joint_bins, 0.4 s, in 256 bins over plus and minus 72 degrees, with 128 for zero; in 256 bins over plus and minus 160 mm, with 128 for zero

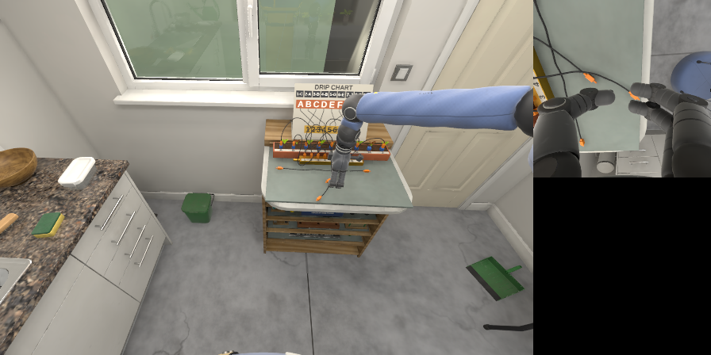R joints 90 38 -113 87 -67 0 -32, 833 -288 956, 1 -1 -100, -99 15 -2, 21, tips 0 -22 159, 15 21 160, -15 21 160. Torso joints 894. Base. Camera 139 -6 1710, 68 2 -73, 2 -100 0

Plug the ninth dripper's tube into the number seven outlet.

130 125 123 133 132 128 72 35 128 128 128 128 128 128 128 128 128 129 128 128 128
